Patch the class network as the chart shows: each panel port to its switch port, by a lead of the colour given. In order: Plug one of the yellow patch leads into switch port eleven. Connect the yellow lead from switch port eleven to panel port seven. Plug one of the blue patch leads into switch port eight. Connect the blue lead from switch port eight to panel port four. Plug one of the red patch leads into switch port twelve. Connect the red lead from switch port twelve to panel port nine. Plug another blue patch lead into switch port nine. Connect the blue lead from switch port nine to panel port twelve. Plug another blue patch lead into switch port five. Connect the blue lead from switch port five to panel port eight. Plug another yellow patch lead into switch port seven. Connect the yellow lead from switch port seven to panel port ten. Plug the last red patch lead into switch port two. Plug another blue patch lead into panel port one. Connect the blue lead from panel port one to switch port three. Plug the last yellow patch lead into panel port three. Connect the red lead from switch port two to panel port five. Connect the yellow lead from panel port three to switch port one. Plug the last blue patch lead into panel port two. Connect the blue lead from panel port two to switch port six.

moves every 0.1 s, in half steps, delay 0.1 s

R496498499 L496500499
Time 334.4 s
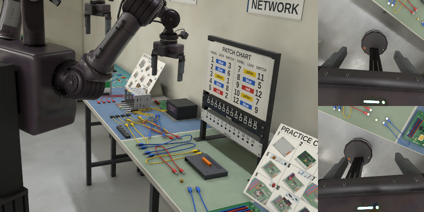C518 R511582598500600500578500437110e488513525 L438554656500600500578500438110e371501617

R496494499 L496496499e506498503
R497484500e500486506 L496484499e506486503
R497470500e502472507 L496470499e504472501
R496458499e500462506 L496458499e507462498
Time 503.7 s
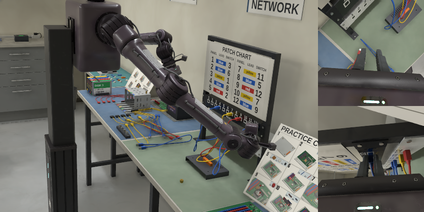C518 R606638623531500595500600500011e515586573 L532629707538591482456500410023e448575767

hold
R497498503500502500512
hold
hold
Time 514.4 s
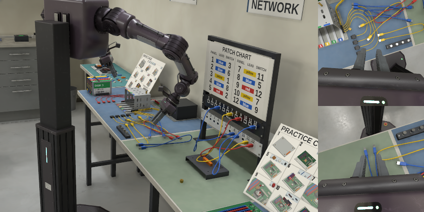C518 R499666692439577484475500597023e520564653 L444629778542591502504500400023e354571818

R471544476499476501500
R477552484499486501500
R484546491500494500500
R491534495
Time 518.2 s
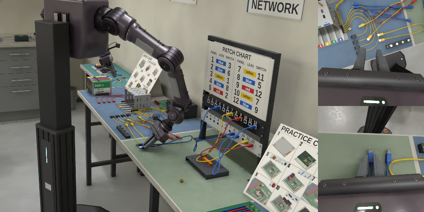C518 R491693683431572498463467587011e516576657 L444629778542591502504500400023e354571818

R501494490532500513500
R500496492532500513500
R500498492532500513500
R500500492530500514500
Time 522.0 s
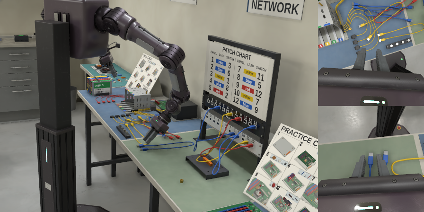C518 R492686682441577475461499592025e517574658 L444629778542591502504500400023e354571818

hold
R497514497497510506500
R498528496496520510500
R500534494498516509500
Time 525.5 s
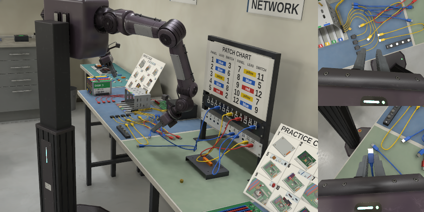C518 R503666678441572538555500584013e514541637 L444629778542591502504500400023e353571818

R510470495501538499500
R508470494501538499500
R510472492500538500500
R511474494500538500500
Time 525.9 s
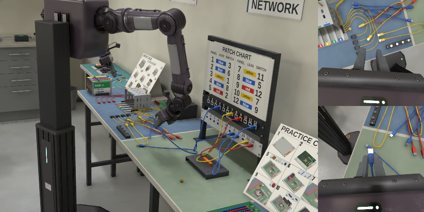C518 R505660676455572553576501565013e513531636 L444629778542591502504500400023e353571818

R511474494501538499500e487474491
R510472495501538499500e485474489
R510472495501538499500e485478489
R508472494500538500500
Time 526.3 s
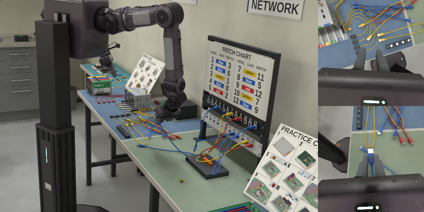C518 R508654675472572564592500540013e510525633 L444629778542591502504500400023e353571818

R510472495500538500500
R511472494500536500500
R508472494501536499500
R508472494501538499500
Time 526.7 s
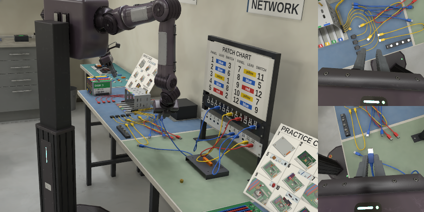C518 R511648674491572569599500512013e507520632 L444629778542591502504500400023e353571818

R510474495500538500500
R510474495500538500500
R508472494500538500500
R508472494500536500500
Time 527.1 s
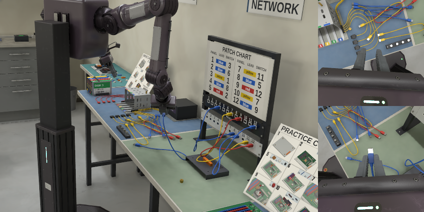C518 R514642673512572568598500482013e504515631 L444629778542591502504500400023e353571818

R508472494501536499500
R510472495501538499500
R513472495500538500500
R514476494500536500500
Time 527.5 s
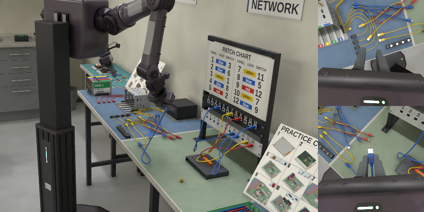C518 R516636672531572562589500455013e500511630 L444629778542591502504500400023e354571818

R518482492500536500500
R538496488499538499500
R557510485500538497500
R571522478500536500500
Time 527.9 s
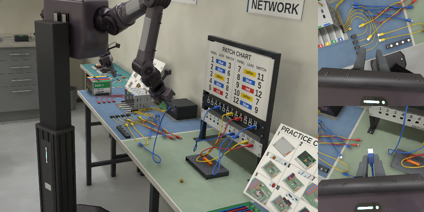C518 R524634670548572550572500431013e498511629 L444629778542591502504500400023e354571818

R581528476500536500500
R583532478500536500500
R580532481500536500500
R572532492499526499500
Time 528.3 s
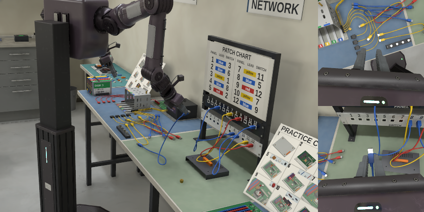C518 R542641665560572536551501414013e501518627 L444629778542591502504500400023e354571818

R565534506499516499500
R559536516
R555538523
R553538524
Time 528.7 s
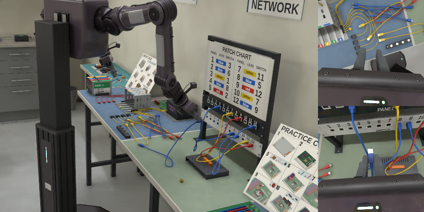C518 R557649667564571529541500409013e506528629 L444629778542591502504500400023e353571818

R553536524
R551532525
R546526523
R536516517
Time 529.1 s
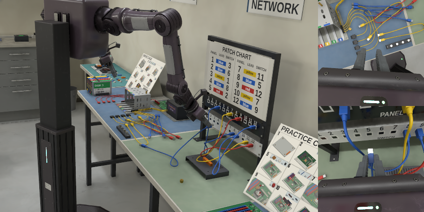C518 R570658673563572529542500409013e511537632 L444629778542591502504500400023e353571818

R529506513
R517500508
R510498507
R503498503
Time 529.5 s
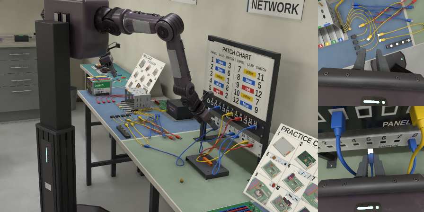C518 R576660675563572529541500409013e512539633 L444629778542591502504500400023e353571818

hold
hold
hold
hold
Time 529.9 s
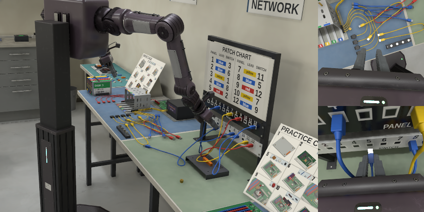C518 R576660676563572529541500409013e512539634 L444629778542591502504500400023e353571818

hold
R499496499499502501500
R500494500495500512500
R500492503490500523500
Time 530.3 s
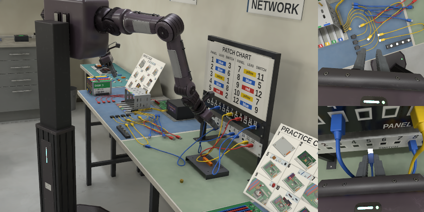C518 R576660676562573528541500409013e512538633 L444629778542591502504500400023e353571818

R500490503489500527500
R499490501488500525500
R499492499492500515500
R499496499497500506500
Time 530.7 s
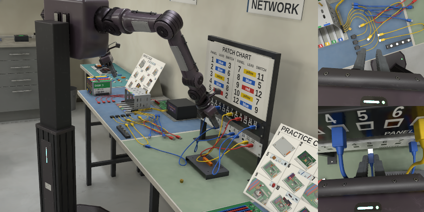C518 R577658676548585522541500409013e511536632 L444629778542591502504500400023e353571818

hold
hold
hold
hold
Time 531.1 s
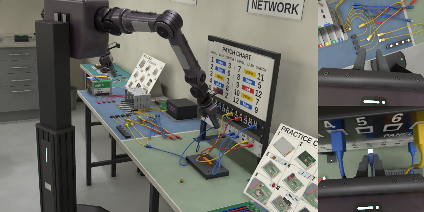C518 R577658676547586521541500409013e511536632 L444629778542591502504500400023e353571818

hold
hold
R497496503
R499496504
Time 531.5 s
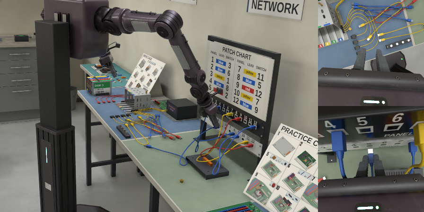C518 R577658676547586521541500409013e511536632 L444629778542591502504500400023e353571818

R504496504
R509498505
R510498507
R512498505
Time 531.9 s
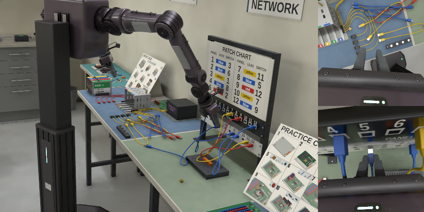C518 R579658677547586521541500409013e511537633 L444629778542591502504500400023e353571818

R512496508
R515496508
hold
hold
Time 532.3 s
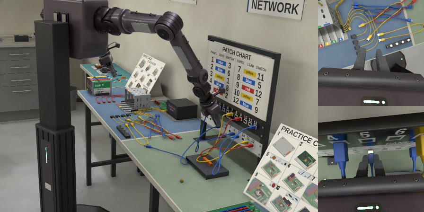C518 R580658678546586521541500409013e512538633 L444629778542591502504500400023e354571818

R516496509
R525494512503500494500
R530490514505500491500
R533490517
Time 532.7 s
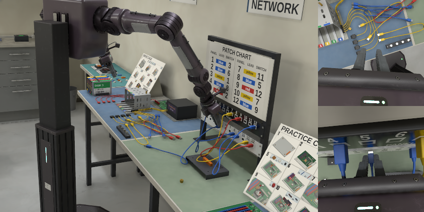C518 R580658678546587521542500409013e512539634 L444629778542591502504500400023e354571818

R528494514504502493500
hold
R516496509504500493500
R507498504503500494500
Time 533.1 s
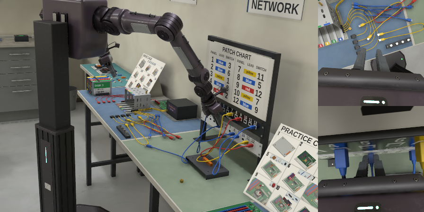C518 R581657678546586521541500409013e512539634 L443629778542591502504500400023e354571818

R500500503500500497500
R494502500
R494502500501500499500
hold
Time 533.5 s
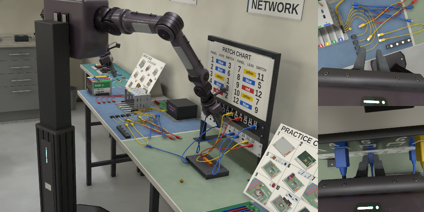C518 R581658678548586521541499409013e512538634 L444629778542591502504500400023e354571818

hold
hold
hold
R494500500501500501510
hold
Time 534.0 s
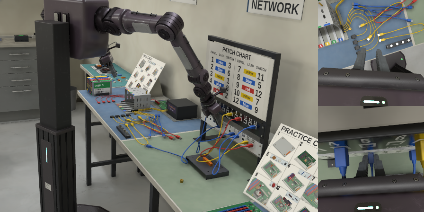C518 R581658678548585521541500409013e512538633 L444629778542591502504500400023e353571818

hold
hold
hold
hold
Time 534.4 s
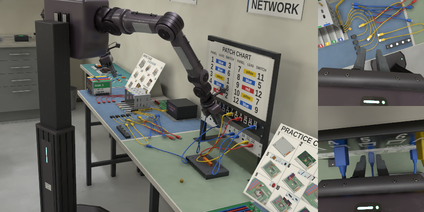C518 R581658678547586522541501409023e512538633 L444629778542591502504500400023e353571818

R496496499
R484484494
R467470486
R447458478
R434454472e460450469
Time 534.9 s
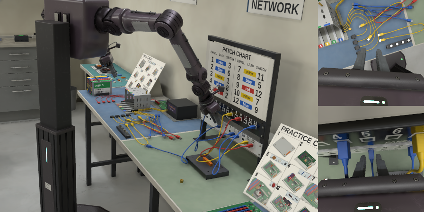C518 R576654676547586521541500409023e508531630 L444629778542591502504500400023e353571818

R422454467e452448467
R413456464500498500500
R414464467500494500500
R420476475500488500500
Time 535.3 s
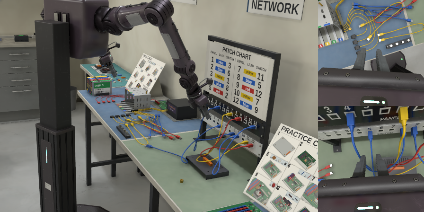C518 R559644669547586522542500409023e496519623 L444629778542591502504500400023e353571818

R432494492501478499500
R441512506503470497500
R447520511503464497500
R447522511503462497500
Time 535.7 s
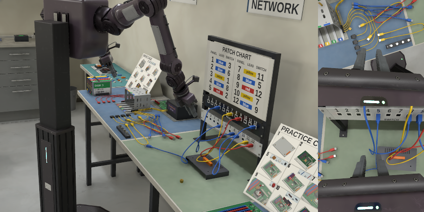C518 R544644668543585531558500418023e495515624 L444629778542591502504500400023e353571818

R447522511504462496500
R443522513504462496500
R444522514503462497500
R445522512503462497500
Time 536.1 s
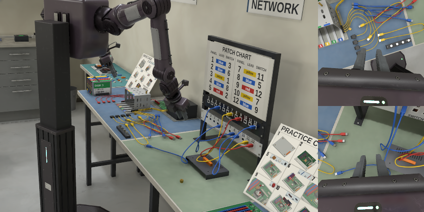C518 R533649670534583545579500439023e499519625 L444629778542591502504500400023e353571818

R448524512504462498500
R447524511504462498500
R445522512504462498500
R445522512504462498500
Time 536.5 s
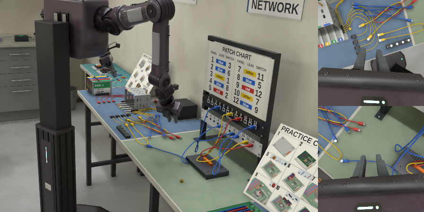C518 R522655673521581555594500465023e503524627 L444629778542591502504500400023e353571818

R447522514504462498500
R447522514503464500500
R447522514503464500500
R447522514504462501500
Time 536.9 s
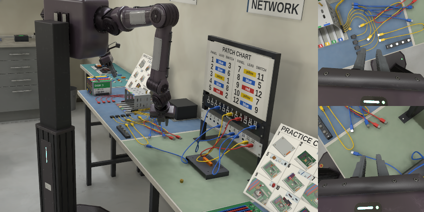C518 R510660676504579561600500493023e507530630 L444629778542591502504500400023e353571818

R450522514504462501500
R457520512504462501500
R471514511504462501500
R485510511503462500500
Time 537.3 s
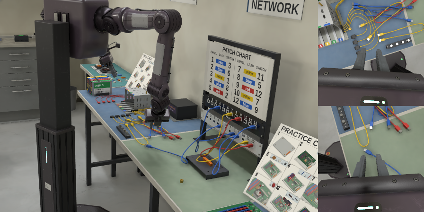C518 R500665679485577562597500523023e510535632 L444629778542591502504500400023e353571818

R493506510503462500500
R499504510504462501500
R502504510503462503500
R502506510503462503500
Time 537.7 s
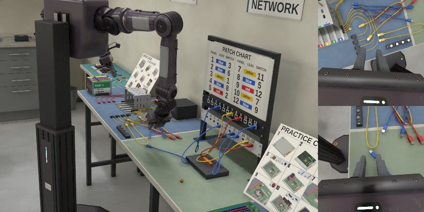C518 R500667681467575557587500550023e511537633 L444629778542591502504500400023e353571818

R501506511503462503500
R501504511503462503500
R499504513503462503500
R501506511503462503500
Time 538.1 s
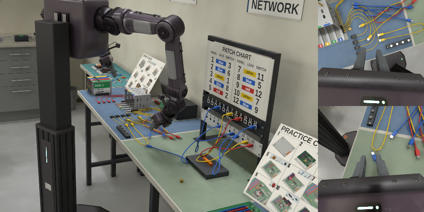C518 R500668684450573547568500573023e514543636 L444629778542591502504500400023e353571818

R499508510500464503500
R496514510500468503500
R493530510501476501500
R490544508501486501500
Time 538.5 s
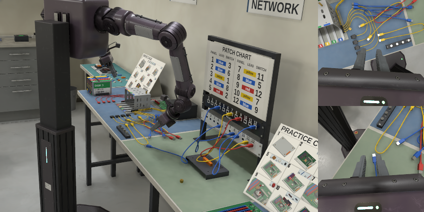C518 R501671686438571534548500588023e517552641 L444629778542591502504500400023e353571818

R489544503499494501500
R490534502
R494518500
hold
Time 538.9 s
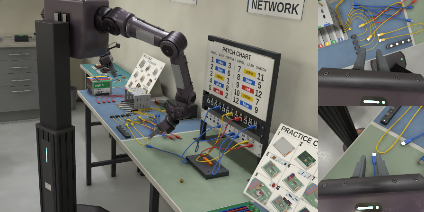C518 R499680687436570531544501590023e517559645 L444629778542591502504500400023e353571818

hold
hold
R493516507497502500500
R489534515496504502500
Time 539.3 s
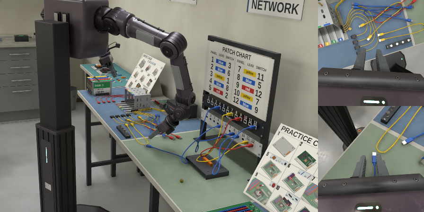C518 R499682688436571531544501590023e517560646 L444629778542591502504500400023e353571818

R488540516496506502500
R488542513496506502500
R489540509496504502500e501534528
R493532505
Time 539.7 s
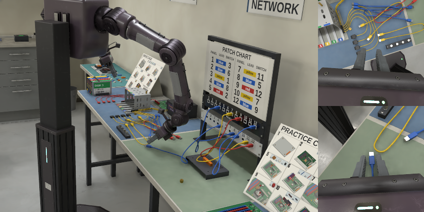C518 R496691691436570531547505588023e517568651 L444629778542591502504500400023e353571818

R497522503
R494516500
hold
hold
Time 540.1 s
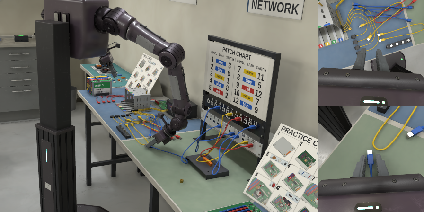C518 R496695691436570531548505588023e517571653 L444629778542591502504500400023e354571818

R499498499
hold
R497498500500500500477
R497498500
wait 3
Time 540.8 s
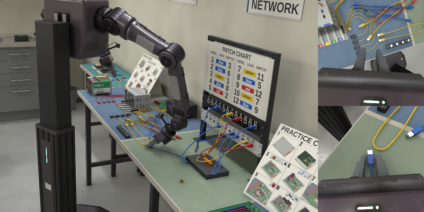C518 R496695691436570531548505588014e517571653 L444629778542591502504500400023e354571818

hold
hold
hold
R503474497
R507450495
